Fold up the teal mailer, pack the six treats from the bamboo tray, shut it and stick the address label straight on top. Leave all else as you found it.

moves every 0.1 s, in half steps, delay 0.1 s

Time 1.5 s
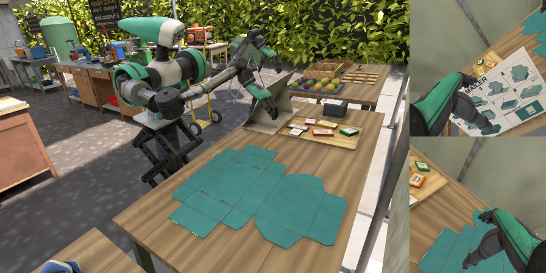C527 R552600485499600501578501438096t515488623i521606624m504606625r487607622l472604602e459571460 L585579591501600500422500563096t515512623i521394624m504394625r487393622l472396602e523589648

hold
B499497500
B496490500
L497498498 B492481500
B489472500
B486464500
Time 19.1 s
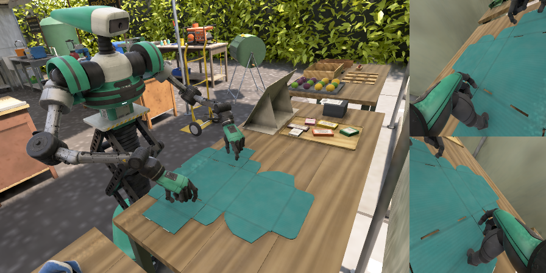C527 R467644407508600500599492489040t515509622i515585623m506544574r490540566l479539559e358589424 L521644476502600492467508594041t516492618i515415618m506456574r490460566l479461560e472600576

R521500451498488496500t500501492i500499492 L553502492497512498500t500492496i500505499r500500499l500500499
R521500451499488497500t500505488i500498492m500500501l500500501 L553502492497514498500t500487497i501511498m500500497r500500497l500500498
R522502452499486497500t500504492i501496493 L554502491497514498500t500498495i500502495m500501500r499500500l501500500
R519500457498488496500t501504493i501495493 L548500494497510498500t500500494i500500493m500500501r500500501
R511500476499494497500t500505499i500496500m500500499l501500499 L527500496t500503500i500497500m500500501l500500501
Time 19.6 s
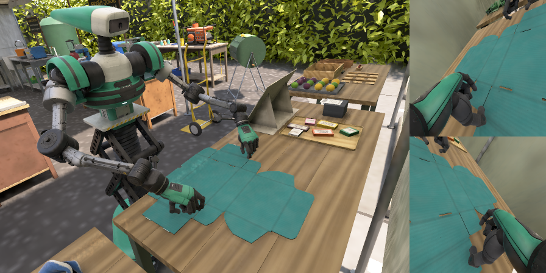C527 R473645395510599500599490500035t515513611i516581612m506544574r490540566l478539560e367587425 L534644474502599489478511597025t516481611i516426612m506457573r490460565l479461559e477596567

Rt500512497i500491499m500500497r500501498l501500497 L507498500498502499500t501490497i502510496m500500498r500500498l500499498
Rt500501499i500501500m500499500r500500501l501500500 Lt500500499i500500499m500499500r500500501l500499500
R497498501t501504498i501496497m500500499r500500499l500500499 Lm500500501r500500501l500500501
Rt501496499i500504499m500500501r500500501l500500501 Lr500500501
Rt500498499i500501499m500500501l500500501 Li500499500
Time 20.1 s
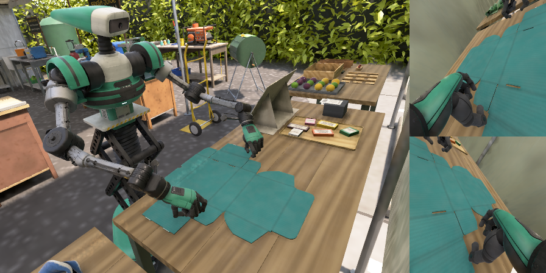C527 R474645392512599500599488503024t516520607i516574608m506544573r490540565l479539559e370587425 L538644473503599488481513597027t516482607i516424608m506456574r490460566l478461560e478594565

R497500505t499494502i499506502 L495500504503500499500t499504502i499497502
R492498516499500502500t500498500i500501500 L486498510504500501500t500501500i500500499
R490498522499498504500t499494505i499505505 L483498515t499505506i499495506
R490496522499498504500t499497502i499503502 L482498517503498502500t500503503i500498502
R491496520499500504500t499493509i499505508 L483498515504498501500t500506508i500495508
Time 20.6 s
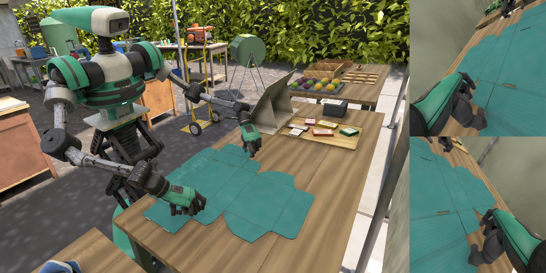C527 R473645396510600500599490503034t516514610i515580611m506543574r490540566l479539560e367587425 L535644476503599490480510597034t515487611i515419612m506457574r490460566l478461560e477595569

R491498520499500504500t500497505i500503504e486494493 L483498515504500501500t500503504i500497503
R490498522499498504500t500496506i500506508 L483498515503500502500t500504507i500494509
R490496522499500504500t500498505i500503505 L483496515503500502500i500497505
R492498523502500504500t500496506i500505508 L483498515504500501500t500504505i500495507
R491498520501500506500t500496505i500502504 L483498515504498501500t500504504i500498503
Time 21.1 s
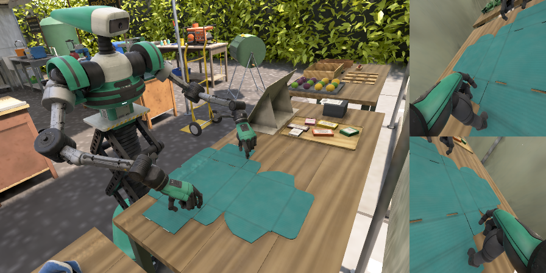C527 R470644401506600499600494504043t515508619i515588620m506543574r490540566l479539560e364586424 L531644479502600493480507598043t515492619i515413621m506457574r490460566l478461560e476596573

R488500521t500496504i500504503 L483500515506498502500t501504504i500496503
R490500522499498504500t500497502i500501500 L483500515t501504502i500499500
R491500520499498504500t501495501i500504501 L483500515503500502500t502505501i500496501
R491500520499500504500t500499500i501500500 L483502515503500502500t500501501i500500501
R492518519t500495500i501505500 L487516513504500501500t499504500i500496500
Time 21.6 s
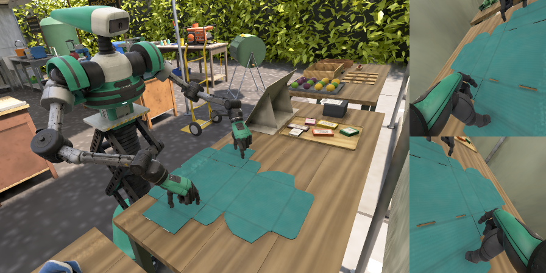C527 R468644407502600499600498504052t515501625i515593625m506543574r490540566l479539560e361586423 L526644484501600497478503598052t516499624i515408625m506457574r490460566l478461560e475597578

R493536514501498503500t499495500i500505500 L489536509t498505500i500495500
R496544509 L491544506502500501500
R498538503 L498540503
R500524500 L501526503
R497524501501500503500 L499526504
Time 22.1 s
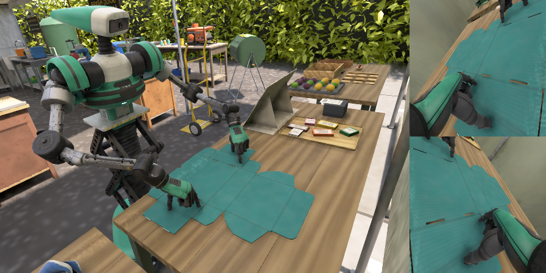C527 R466650410501600499600499505062t514495624i515598626m506543574r490540566l479539560e362589425 L524650485501600500478501598062t515506624i515401625m506457574r490460566l478461560e474598578

Rt501501500
hold
Rt502501500i501500500 L499526504t501499500
R490524501 L494526506t501498500
R483524503 L488526507i500501500
R472524505501502503500i501499500 L478526507499502502500t502498501
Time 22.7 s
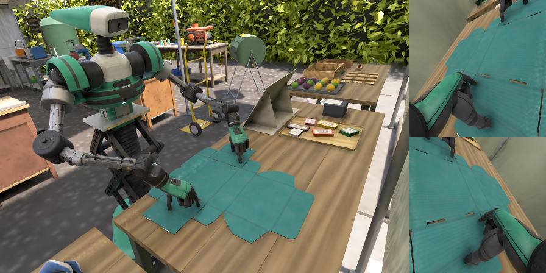C527 R466650410500600499600500505061t514496624i514600625m506543574r490540566l479539560e361589425 L523650486501600500478500598062t513505624i514400625m506457574r490460566l478461560e474599579

R463524509t503499500 L470526509t503499501i501502501
R456526509t505496500 L463526511499502502500t506500501
R456526509501502498500t506494500i501497501 L461528512t511502501i502503501
R458526508t506494500i501496501 L464526507499502502500t512501501
R464524507t505497500i500495501 L469526506t511499501
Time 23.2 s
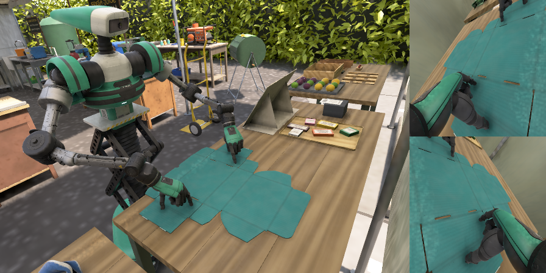C527 R458650412500600499600500503061t513497625i515601625m506543574r490540566l479539560e354588424 L517650487502600501479500598063t510506624i514399625m506457574r490460566l478461560e472600583

R474510502t502507501i500488502m500500499 L478510504t505495502i501506502
R486488500t501525502i501473503m500500497r500500497l500500498 L486490503t504478503i501522503m500500498r500500498l501500498
R496474495t502540498i502458499l501500497 L498476499t503461500i502539501m500500497r500500497
R508468491501502498500t502540494i503459494m500500497r500500497 L512468493497500501500t502456496i503543496m500500497r500500497l501500497
R516476484501502496500t502529491i503473491m500500497r500500497l501501497 L521474487496500499500t502469493i503529493m500500497r500500497l501500497
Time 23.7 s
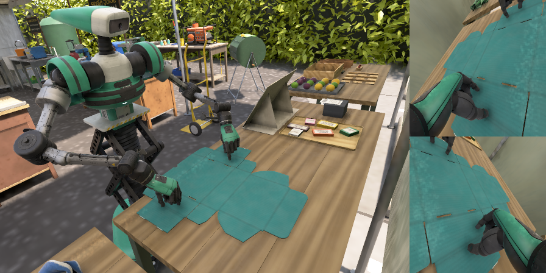C527 R455646412500600500600500503004t516533624i517560624m506543571r490540563l479539557e348586422 L514646487501600500480500598010t516471625i516436626m506457572r490460564l479461558e472599585

R523490477501500496500t499471500i498529500m500500503r500500503l500500503 L528488483494500498500t499526499i498474498m500500499r500500499l501500500
R529496471501500496500t498465500i497536500 L534498482494500498500t499534499i497466498m500500503r500500503l500500503
R529500471501500496500t499474502i498526503l500500503 L537500481496500499500t499523501i498477502
R529500471499500494500t499488499i499510499 L535500480496500499500t500511499i500491499m500500503
R527500470499500494500t500498496i500498492 L535500480494500498500t500502496i500501492
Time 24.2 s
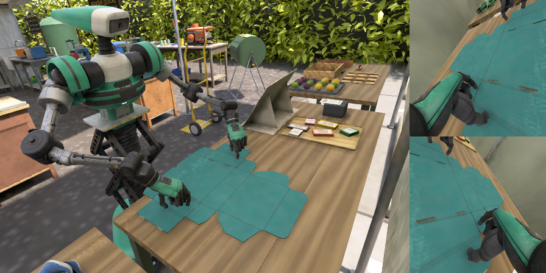C527 R461645405504600500600496503042t515509623i515586624m506543574r490540566l479539560e354586423 L522644482501600496480504598040t515491624i515415624m506457573r490460565l479461559e474598580

R526500472502500494500t500501493i500498492e531496501 L535500480494500498500t500500493i500501492
R528498473499500494500t500503493i500497492 L535500480494500498500t500498493i500503492
R527500470499500494500t500505491i500496492 L534500482t499496491i500504492
R529500471501500496500t500507494i500496498 L536500483497500498500t500494493i500504497
R529500471499500494500t500512497i501490498m500500498r500500498l500500498 L535500480494500498500t500489497i501509499m500500498r500499499l500500499
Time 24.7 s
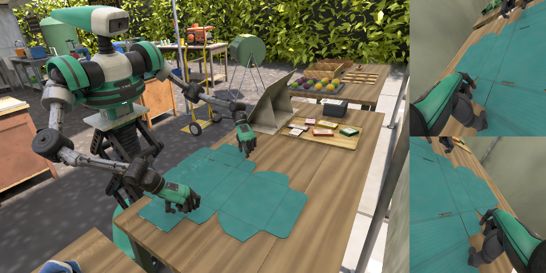C527 R470645396509600501600491503034t516513612i515580612m506543574r490540566l479539560e365586424 L533644476502600491481509598035t515488612i515420611m506457574r490460566l479461559e476596569

R526500472499500494500t500502495i500498496m500500501r499500500l500499500 L535500480494498498500t501497495i501502496m500499500r500500501l500500501
R518500481t500502500i500497499m500501500l500499500 L523500487t500497500i500503499m500500499r499500500l501500500
R507498493499500497500t501511498i502490497m500500498r500500498l500500499 Lt501488498i502511497m500500498r500500498l500500498
Rt500499498i500501498m500500501r500500501l500500501 L500498500t500501498i500499498m500500501r500499500l500501500
Ri500503497m500500501 Li500497497r500500501l500500501
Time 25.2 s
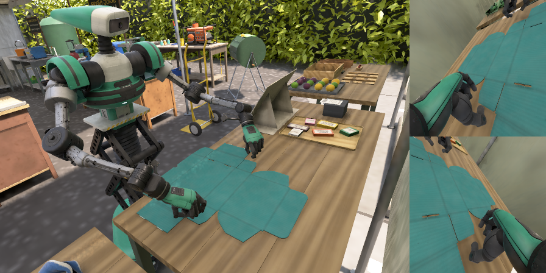C527 R474645392512599500599488503019t516523610i517570609m506544572r490540564l478539558e370586425 L538644473502599488480512597019t516477610i517430609m506456572r490460565l479461558e477594564

R500500500t500493498i499507499 Lt500507498i499493499m500500502
B503500501
B510501503
Li500499500 B516501504
B516501504
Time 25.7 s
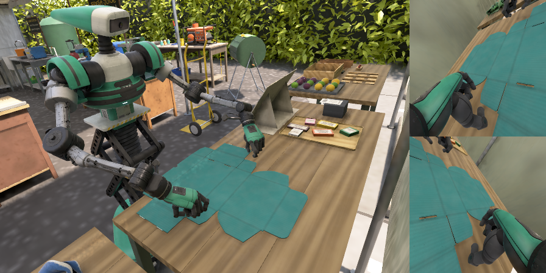C527 R478644391512599500599488504029t516517607i516577607m506544574r490540566l478539560e374586423 L541644472503599488479512597029t516484607i516423608m506456574r490460566l479461560e480594563

B509501503
hold
hold
hold
hold
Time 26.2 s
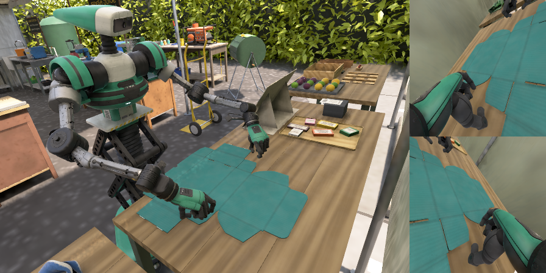C527 R480644390512599500599488504029t516517607i516577607m506544574r490540566l478539560e376586422 L543644472503599488479512597029t516484607i516423608m506456574r490460566l479461560e482594562

hold
hold
hold
hold
hold
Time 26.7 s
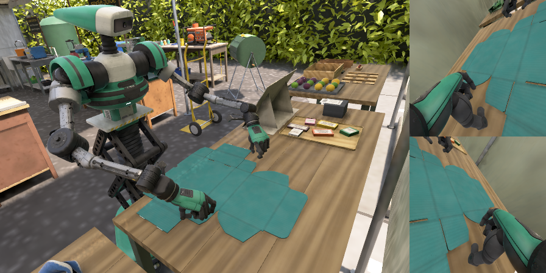C527 R481645390512599500599488504029t516517607i516577607m506544574r490540566l478539560e376586421 L544644472503599488479512597029t516484607i516423608m506456574r490460566l479461560e482594562

R500532507 L500532507
R499560512 L500560514
R497556508 L499556509
R497530501 L498532499
R496514499 L497514498
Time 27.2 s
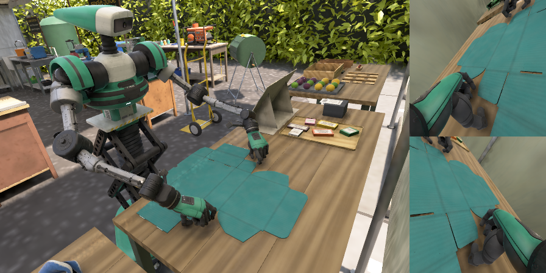C527 R481654391512599500599488504029t516517607i516577607m506544574r490540566l478539560e378589424 L544654473503599488479512597029t516484607i516423608m506456574r490460566l479461560e480596560

hold
hold
hold
R506508506t501498500 L494510491t502501500
R512508515 L487510484
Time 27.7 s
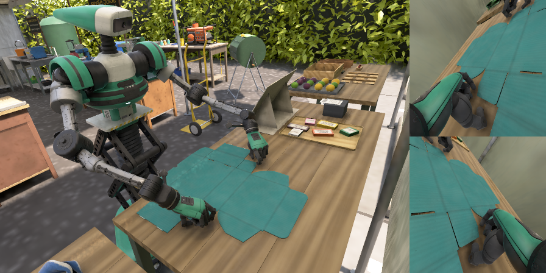C527 R481655392512599500599488504029t515517607i516577607m506544574r490540566l478539560e379589425 L543654473503599489479512597029t515483607i516423608m506456574r490460566l479461560e480596560

R515508520 L483508479
R514506519t502498500 L485506480
R510498514 L489498488
R508488510 L492488490t504500500
R508474510t506501499 L492474490t506499499
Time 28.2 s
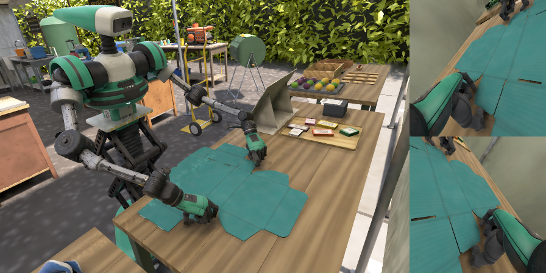C527 R483654394511599500599489504032t512514607i516577607m506544574r490540566l478539560e379589425 L541653470503599489479511597031t513485607i516423608m506456574r490460566l479461560e480597560

R510462514t507502499 L489462488
R517454526502502497500 L483456479496498502500t507498499
R524452536505504496500t508503499 L475454469495494504500t508497499
R536458546513508492500t510503498 L466460453489490509500t509497498
R544470556521514487500t511504498 L459472443482486517500
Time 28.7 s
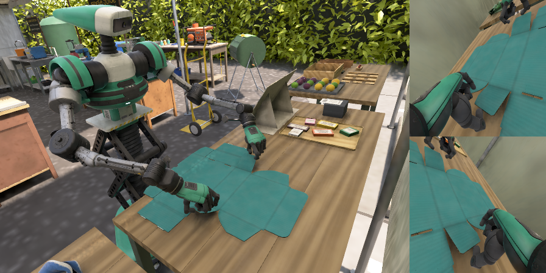C527 R485642397514599501599486502031t511514607i516577607m506544574r490540566l478539560e377587423 L539642467503599486476514596031t512485607i516423608m506456574r490460566l479461560e481596561

R549488560526518486500t512504498e505514511 L456490437478482522500t511496498
R548512554528520487500t511501499e506520516 L462512438480480523500t510499499
R542528545528520487500e505528521 L469530445482480524500t506503501
R538528540526520486500t503496501e506528523 L472528452481480521500t503504501
R533522541521516487500t500497500 L469520457483482515500t502504501
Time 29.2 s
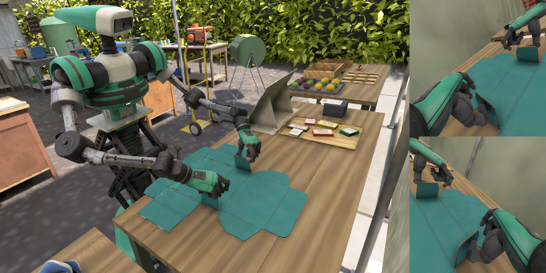C527 R498640412528593522595476480027t523519606i516577607m506544574r490540566l478539560e379592426 L528640451486593467456524586027t523482606i516423608m506456574r490460566l479461560e475601557

R527530542514512490500t498497500 L467530463486488510500t500503501
R523542535t497497500 L474542470491494506500t499503500
R519548522502502497500t497498500 L484546477t497502500
R513544513t498498500 L490544486t497501500
R506534509t497498500 L496534492t496501500
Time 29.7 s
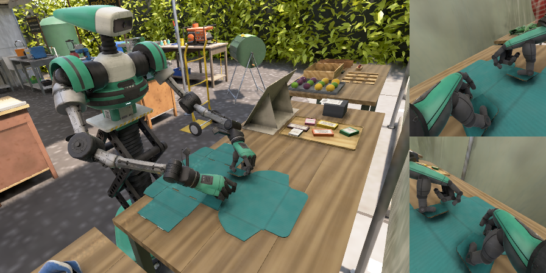C527 R504650420534590527592473473030t520516607i516577607m506544574r490540566l478539560e385596433 L522650444483590460450527582030t521485607i516423608m506456574r490460566l479461560e470604551

R502518504t496499500 L497520498t495500500
R501516503t496499500 L498516499t494500500
R498500496t497498500 L503500502t494501500
R495480489t497497500 L509480508t494501500
R490462483 L514462514t495501499
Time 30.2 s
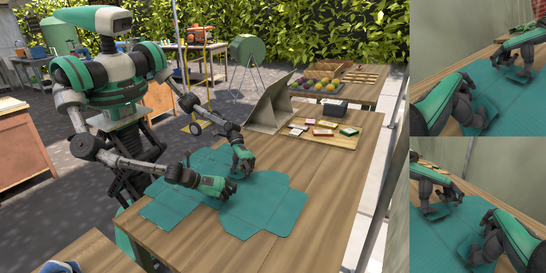C527 R503649419534590527592473473030t516516607i516577607m506544574r490540566l478539560e384596433 L522649444483590460450527582030t515484607i516423608m506456574r490460566l479461560e470604552

R485452483497498501500 L513452521501502498500
R478456478493496503500 L515456527504504493500
R477464473489494505500t500501499 L520466531507508490500t502500500
R475476469486490507500t501501500 L522476532511512488500t503500500
R475484466482486509500 L525484534514514486500t503500500
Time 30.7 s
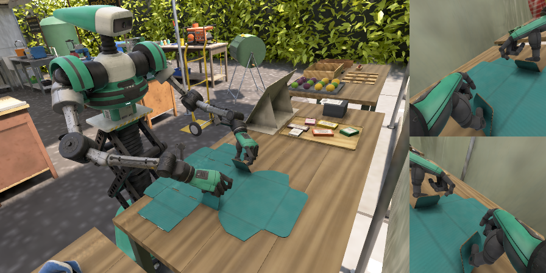C527 R498639413531593522594474478030t515516607i516577607m506544574r490540566l478539560e380593428 L527639451487593464454526585029t514483607i516423608m506456574r490460566l479461560e473602556

R470492463481484511500 L528494538517516482500
R466494465479484513500 L525494541517516482500
R456466475486490507500e466476472 L510464543511510491500
R446436495494498501500 L491432542507504497500t500503502i499498502
R430448525496508495500 L473434537507506497500
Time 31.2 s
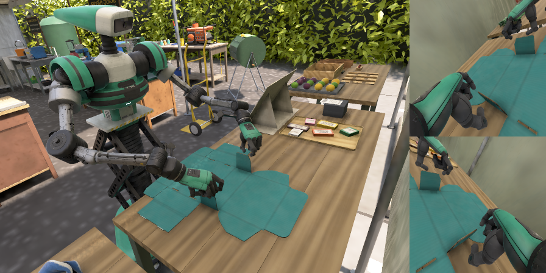C527 R488633405521597510598479492030t516516607i516577607m506544574r490540566l478539560e375588422 L532633462495597477468520593029t516484607i516423608m506456574r490460566l479461560e479598562

R420478555493514488500 L461454529511510498500i499498502
R418498572493516486500 L457474521514512497500t499503504i499497505
R421504577493518486500 L458486515514512497500i500497504
R425508580491518484500 L458492513516514498500t500505507i500496506
R424508581491518484500 L459492511517512497500t500502504i500498503
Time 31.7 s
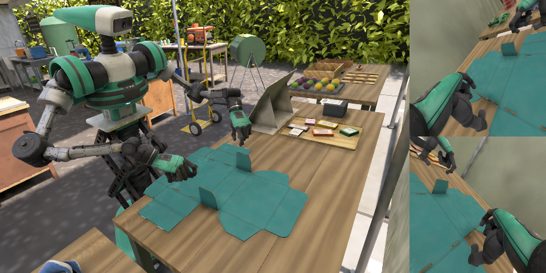C527 R466629422534594497592466480030t516516607i516577607m506544574r490540566l478539560e342589423 L521624469498599490479509597038t515489613i515417615m506456574r490460566l479461560e481596571

R422508580491518484500 L461494508514512497500t500505507i500495507
R423508578492518483500 L460502502511510498500t500502504i500498503
R430514583493516486500 L460518488508508498500t500504506i500495507
R437522586493516488500 L461534472506506499500t500501504i500499503
R452534586494512491500 L466546458t498505504i500495504
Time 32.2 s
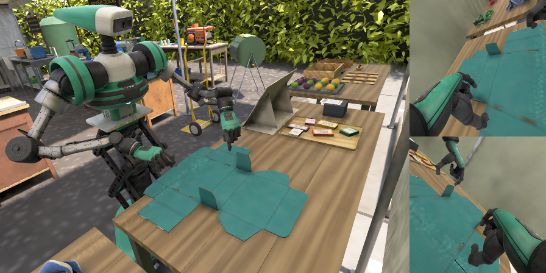C527 R448632441544589485583454470030t516516607i516577607m506544574r490540566l478539560e324596438 L511626469500600499487501599047t515495621i515410623m506456574r490460566l479461560e481596570

R468546587496506495500 L466554450t500501502i500499502
R480556588499502497500 L465558448t501506501i500495501
R487564580 L468554452
R496580553 L480532469
R502588523500500500500e510518553 L492510490t500502500
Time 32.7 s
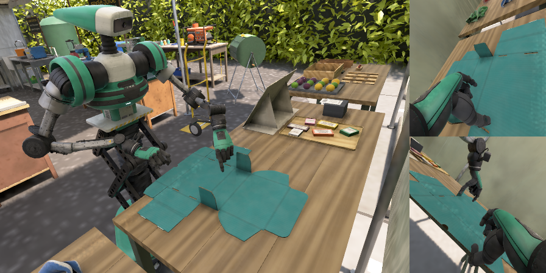C527 R442646463546587481580450467030t516516607i516577607m506544574r490540566l478539560e315605466 L502640456500600501487499599055t515501624i515405625m506456574r490460566l479461560e476600560

R503558507
R502520501
hold
hold
hold
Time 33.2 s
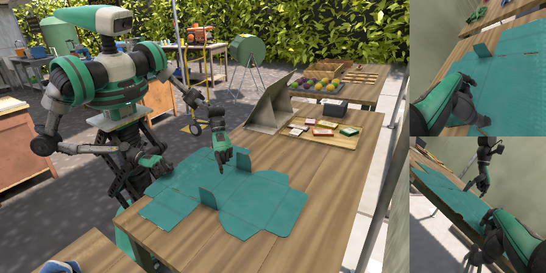C527 R442656465546587481580450467030t516516607i516577607m506544574r490540566l478539560e317607474 L502640456500600500487500599057t515502624i515405625m506456574r490460566l479461560e475601560

Lt500501500i501498500m500500504r500500501
Lt500504500i503495500m499499520r500502512l501501504
Lt500507499i505492499m498478541r499492537l501500525
L500500500t500508499i505493499m498445544r497458553l497477545
Li503495499m499447527r498435539l492442538
Lm500463508r499451516l493442516
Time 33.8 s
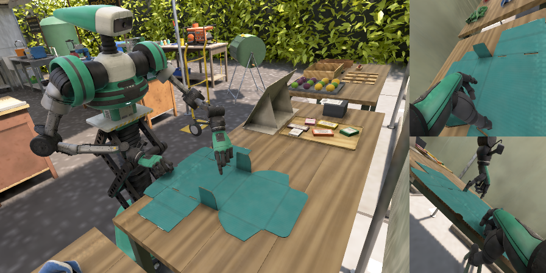C527 R442656465546587481580450467030t516516607i516577607m506544574r490540566l478539560e317607474 L502640456500600500487500599080t515509624i519396625m504434618r489450607l479459589e475601560

Lm500483500r500477500l496460496
Lr500489498l500484494
Lm500497499l500494497
L500502500t500498501i500502501m500502500r500497499l501500500
L500510500m500502500r500501500l500501500
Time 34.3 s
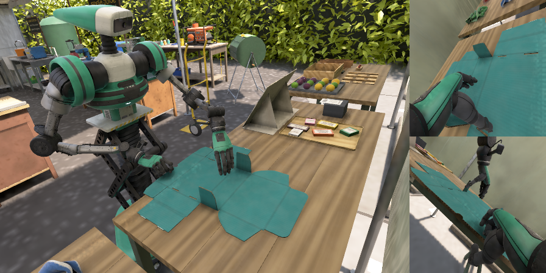C527 R442656465546587481580450467030t516516607i516577607m506544574r490540566l478539560e317607474 L502640456500600500487500599096t515512623i521394624m504394626r487395622l472396603e475601560

L499516502t500496501i500504501m500504500r500504500l500502501
L499518502t500489503m500501500l500502501
L499518502t500497501i500502501r500501500l500501501
L499518502t500498500i500503500r500503500
L500518500t500491501i500507501m500504500r500505500l499502501
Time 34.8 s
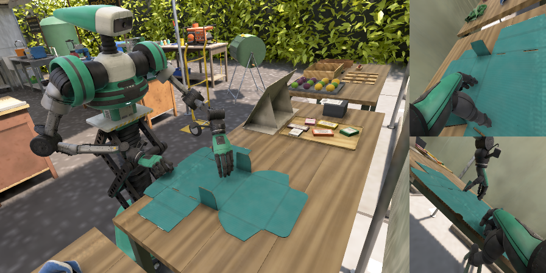C527 R442656465546587481580450467030t516516607i516577607m506544574r490540566l478539560e317607474 L502645456500600500487500599092t515504625i520399625m504397626r487398622l473401605e474602560

L500520500t500502499i501500500m500501500r500501500l499500500
L499524502t500500499i501502500m500504500r500503500l500501501
L499528502m500504500
L500524500
L499520504t500493501i500502500
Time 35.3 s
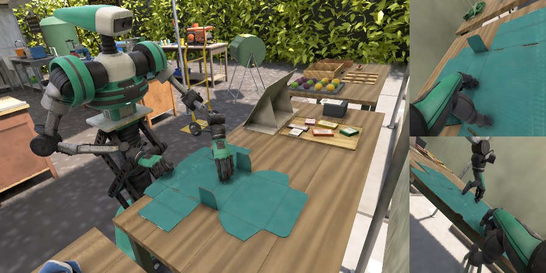C527 R442656465546587481580450467030t516516607i516577607m506544574r490540566l478539560e317607474 L502649456500600499487501599085t515503624i521404626m504401625r488403622l472404606e473603560

Lt501481501i499507501m500505501
L499520504t501476501i499510501m500507501
Lt501479501i500507501m500506501
R510500492 Lt501485501i500504500
R528500480 Lt501492501i500501500m500503500
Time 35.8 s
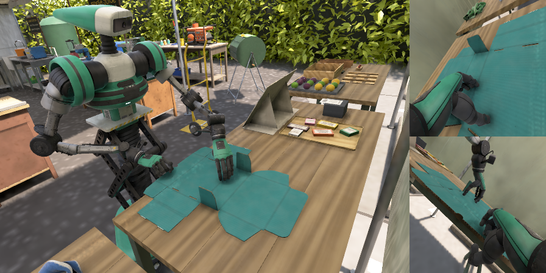C527 R442656465546587481580450467030t516516607i516577607m506544574r490540566l478539560e317607474 L502649456500600499487501599076t515497625i521410627m504404625r488403622l473404607e473603559

R540498474 Lt501496500i500499499m500502500
R537492474 Lt501498500i500498499m500501500
R529482479502500504500 Lt500499500i500496500
R519466486503500507500 Lt501500500i500496500
R518454488503500509500 Lt500501500
